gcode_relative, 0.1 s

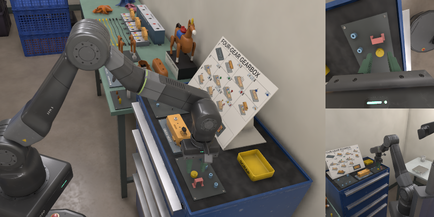R 626 168 44, 0 0 -100, -90 -44 0, 37. Base. Camera 658 -455 771, -20 76 -62, 95 29 6

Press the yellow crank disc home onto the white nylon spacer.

G4 P0
